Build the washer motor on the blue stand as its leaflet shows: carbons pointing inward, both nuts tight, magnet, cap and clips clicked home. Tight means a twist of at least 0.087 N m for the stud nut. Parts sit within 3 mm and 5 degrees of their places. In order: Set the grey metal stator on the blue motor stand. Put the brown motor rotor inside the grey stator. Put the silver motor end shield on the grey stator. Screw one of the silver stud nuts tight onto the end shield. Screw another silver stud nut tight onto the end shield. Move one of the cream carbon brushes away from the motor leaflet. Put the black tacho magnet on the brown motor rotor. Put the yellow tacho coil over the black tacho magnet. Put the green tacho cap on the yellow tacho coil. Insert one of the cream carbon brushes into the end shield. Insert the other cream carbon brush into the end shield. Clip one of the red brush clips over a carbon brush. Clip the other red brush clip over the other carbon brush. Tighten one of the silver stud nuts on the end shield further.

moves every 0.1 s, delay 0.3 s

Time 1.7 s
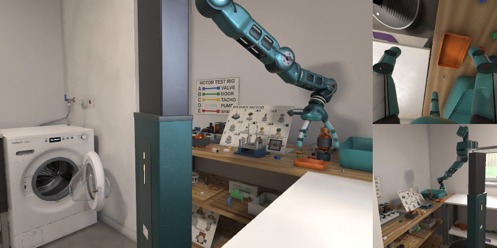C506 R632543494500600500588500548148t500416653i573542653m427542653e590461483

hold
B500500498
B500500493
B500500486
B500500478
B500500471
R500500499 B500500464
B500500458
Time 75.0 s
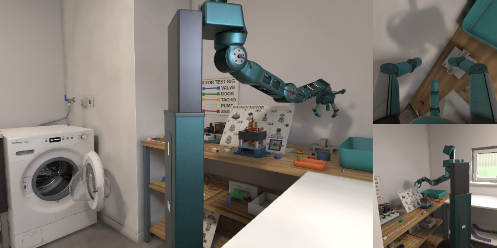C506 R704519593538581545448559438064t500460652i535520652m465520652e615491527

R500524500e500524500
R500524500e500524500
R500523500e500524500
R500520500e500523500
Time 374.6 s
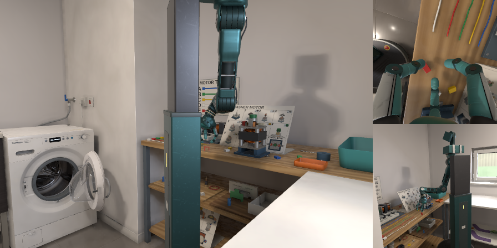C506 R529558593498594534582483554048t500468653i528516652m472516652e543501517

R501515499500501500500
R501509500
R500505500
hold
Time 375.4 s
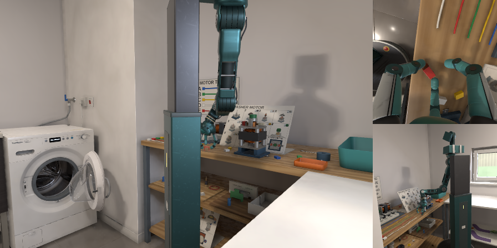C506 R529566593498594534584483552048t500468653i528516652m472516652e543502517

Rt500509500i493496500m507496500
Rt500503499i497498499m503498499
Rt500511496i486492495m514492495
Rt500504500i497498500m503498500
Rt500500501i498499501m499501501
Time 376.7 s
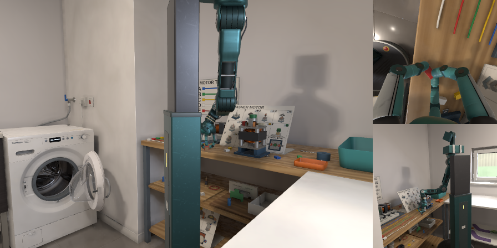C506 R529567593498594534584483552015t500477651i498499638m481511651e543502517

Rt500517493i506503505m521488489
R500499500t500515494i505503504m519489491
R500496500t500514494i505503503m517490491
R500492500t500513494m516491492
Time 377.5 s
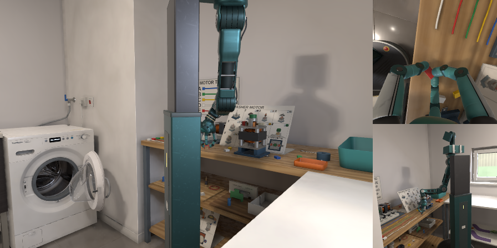C506 R529564593498594534584483552016t500477652i502501643m480511652e543502517

R522468505506511496500t500512495i501501500
R527464504507515495500
R532459502508518495500
R534455499509520495500t500513495i499499499m515491492
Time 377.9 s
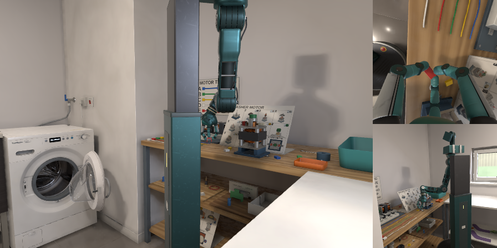C506 R534552595504592538587478544018t500476652i505503646m480511652e544502515

R536456495509521495500i498499499m516490492
R537457492509523496500t500514494m517490491
R537461487508524497500
R536464484506525498500t500513495m516490492
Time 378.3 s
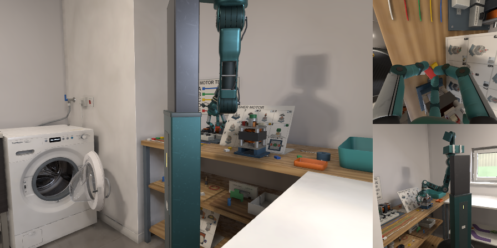C506 R548535595521587545593469517018t500477652i505503645m480511652e545503511

R535468481505527499500i501500501m515491493
R534471480505528501500
R533475477504528502500
R532478476504528502500t500511495i502501501m514491493
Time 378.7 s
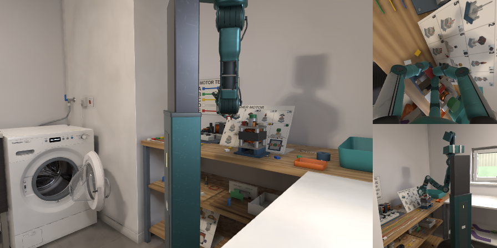C506 R563519590539581544592466481017t500477652i504502644m480511652e546504508

R529481476504529503500t500510496i502501501m513492494
R527484476504529505500i503502501m512492494
R524487477503528505500m512492494
R522490478503528506500m512492494
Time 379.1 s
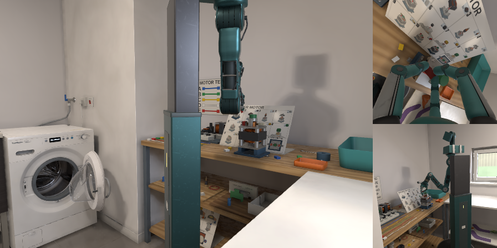C506 R577508580551580530578471444018t500477652i505503645m480511652e548504508

R520493480502527506500i499500500m513492494
R519495481502527507500t500512495i498499499m514491493
R517497484501526507500m514491493
R517500487500525507500m514491493
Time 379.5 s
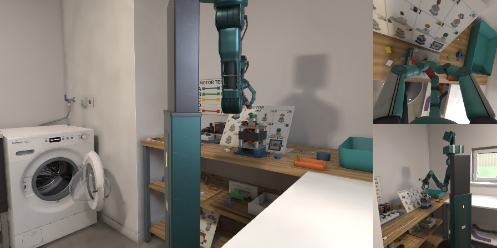C506 R587504570553584512551480416020t500477652i508504646m480511652e550503510

R516503490499524507500t500511495m514491493
R515505492499523508500
R513506494499521507500
R512507495499519506500
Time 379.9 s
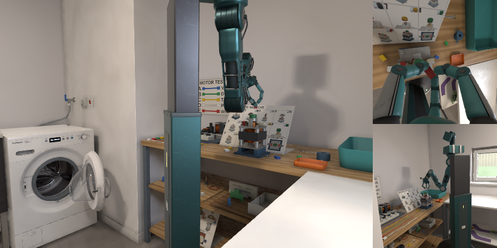C506 R594503563545589495520485403019t500477652i506503645m480511652e554502513

R510509496499516505500
R508511497499514504500t500512495m514490493
R506514498500510503500
R504517499500505502500m514490493
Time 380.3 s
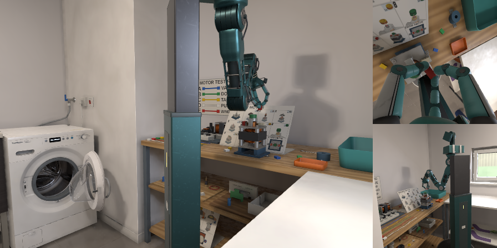C506 R599506560532593482492484402019t500477652i506503645m480511652e558500517

R501520499500502500500m514490493
R500520499m514490493
R499513499m514490493
Rm514490493
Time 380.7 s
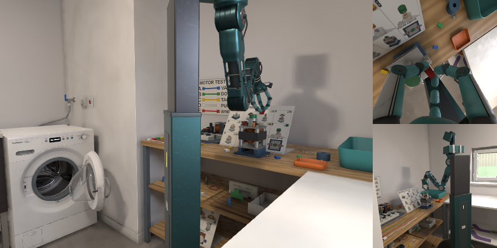C506 R602512560526594478481482404019t500477652i506503645m480511652e558500516

Rm514490493
Rm514490493
Rm514490493
Rm514490493
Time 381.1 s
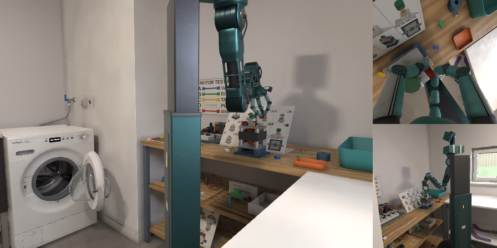C506 R601517559526594478480483404019t500477652i506503645m480511652e556502512

Rm514490493
Rm514490493
Rm514490493
Rm514490493
Rm514490493
R500502500500500501500m514490493
R500515499501500502500m514490493
R500528499503500503500m514490493
R500525498m514490493
R500512499m514490493
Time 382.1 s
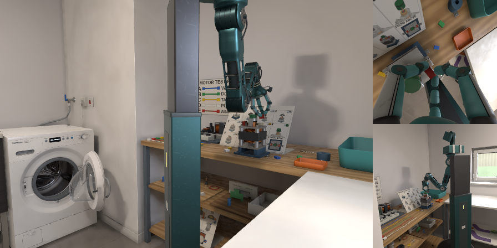C506 R601517559526594478480483403019t500477652i506503645m480511652e556502512

R500505500m514490493
R500504501m514490493
R500505501m514490493
R500505500m514490493
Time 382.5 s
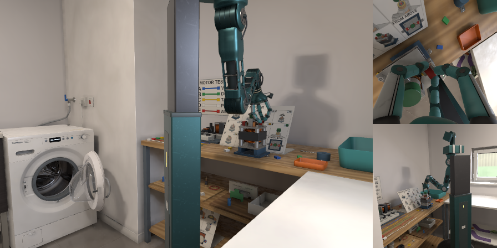C506 R601526559523595480481485403019t500477652i506503645m480511652e554503507

R500504499m514490493
Rm514490493
Rm514490493
Rm514490493
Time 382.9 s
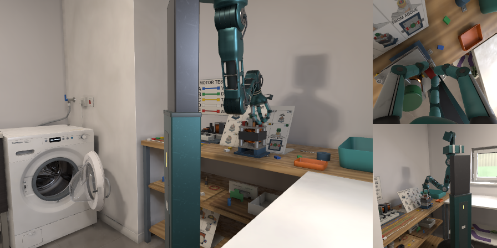C506 R601527559524595480481485403019t500477652i506503645m480511652e553504506

Rt500514494i496498498m517488490
R500503500t500522489i488493491m527482482
R500505500t500524487i486492489m529481480
R500507499t500526487i488493491m530481480
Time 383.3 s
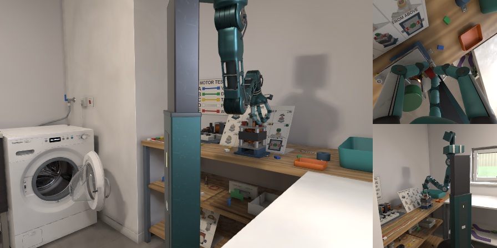C506 R601527559524595481481485403019t500477652i506503645m480511652e553504506

R500508499i490494493m530481480
R500510500m530481480
R500511500m530480480
hold
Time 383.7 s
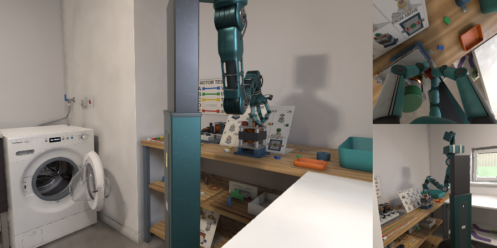C506 R601528559524595481481486403014t500477651i500500642m481511651e553504506

R500511500
hold
hold
R500507500
R500502500
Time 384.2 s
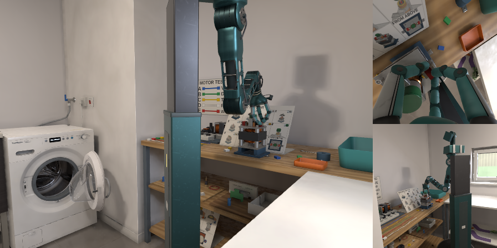C506 R601528559524595482481486403014t500478651i500500642m481511651e553504506

R500498500
R500495500
R500495500
R500495500
hold
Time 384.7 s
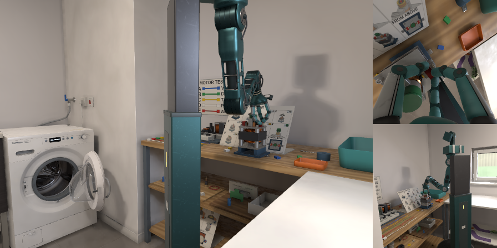C506 R601528559523595480481485403013t500477652i500500643m481511651e553504506

hold
Rt500520490i493496493m525485485
Rt500507497i497499498m509495496
Rt500499500i501500500m500500499
Rt500498500i505503503m499500499
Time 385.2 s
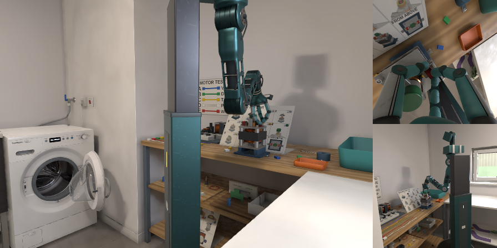C506 R601527559523595480481484403014t500477652i500500643m481511652e553504506

Rt500498500i505503503m500500499
Rt500498500i504502502m499500500
Rt500494500i509505503m496502500
Rt500493500i518510506m494503500
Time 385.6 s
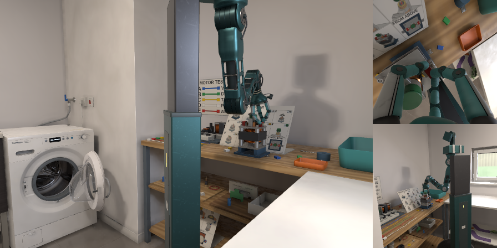C506 R601526559524595480481485403017t500476652i499499642m478513653e553503507

Rt500496500i519511507
Rt500500501i516509506m498501500
Rt500501500i510506503
Rt500501500i506503502
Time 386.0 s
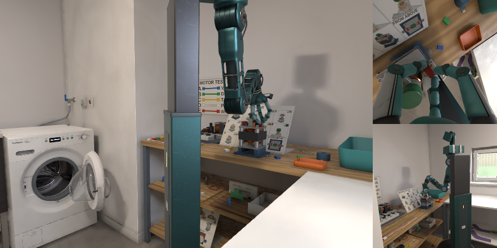C506 R601526559524595480481485403029t500470652i508505646m475514652e553503507

hold
Ri502501501
hold
R500498499t500497500i504502500m498501500
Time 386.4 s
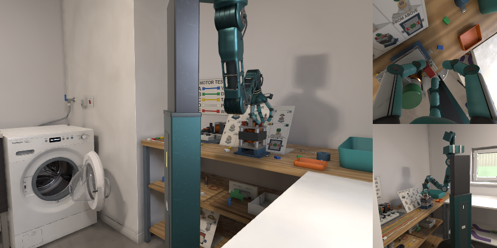C506 R601526559524595480481485403043t500470652i524514652m473516652e553503507

R500487500t500491500i508505500m493504500
R500476500t500487500i511507500m489506500
R500472500t500490500m491505500
R500476500
R499483499
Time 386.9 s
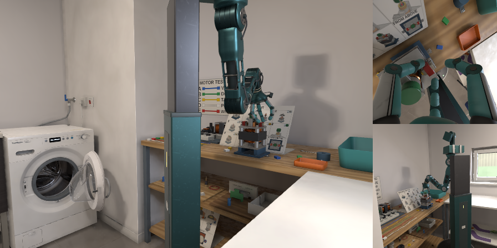C506 R601523559524595480481485403054t500464652i530517653m470518652e554503507

R498490498
R497494497
R497497496
R496498495
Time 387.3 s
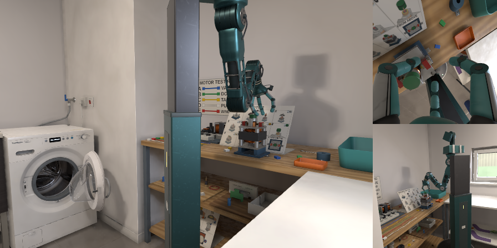C506 R601514559524595480481485403070t500457652i537521653m463522652e557502512

R496498495
R495498495
R495498495
R496498495
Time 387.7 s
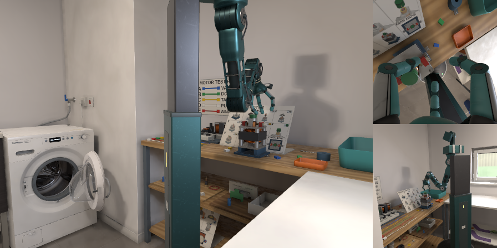C506 R600513557524595480481485403070t500457652i537522653m463522652e557502512

R496498495
R496498495
R497499496
R498499498
